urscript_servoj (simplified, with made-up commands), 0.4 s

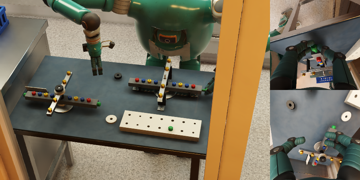R joints 133 89 -86 115 110 -91 34, 459 -263 152, 0 0 -100, 94 34 0, 47, tips 0 -33 129, 12 32 131, -12 31 131. L joints 85 98 -59 128 -65 59 26, 399 206 40, -3 -47 -88, 94 -31 13, 9, tips 0 14 145, 12 -9 145, -12 -16 147. Torso joints 342. Base. Camera 1830 212 1303, -73 -17 -66, -19 98 -4
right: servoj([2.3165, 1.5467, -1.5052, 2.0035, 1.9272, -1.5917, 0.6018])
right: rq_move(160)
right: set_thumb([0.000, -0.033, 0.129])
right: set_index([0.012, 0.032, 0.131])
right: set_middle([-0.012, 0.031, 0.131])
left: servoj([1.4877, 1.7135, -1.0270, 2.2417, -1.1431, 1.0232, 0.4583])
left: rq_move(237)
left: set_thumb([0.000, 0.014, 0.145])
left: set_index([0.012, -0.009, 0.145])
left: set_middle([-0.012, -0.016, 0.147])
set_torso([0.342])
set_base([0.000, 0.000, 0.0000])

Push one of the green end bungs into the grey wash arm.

right: rq_move(159)
right: set_thumb([0.000, -0.032, 0.129])
right: set_middle([-0.012, 0.032, 0.131])
left: servoj([1.4900, 1.7068, -1.0263, 2.2458, -1.1510, 1.0222, 0.4714])
left: rq_move(255)
left: set_thumb([0.000, 0.011, 0.144])
left: set_index([0.012, -0.009, 0.146])
left: set_middle([-0.012, -0.010, 0.145])
set_base([0.000, 0.000, 0.0001])
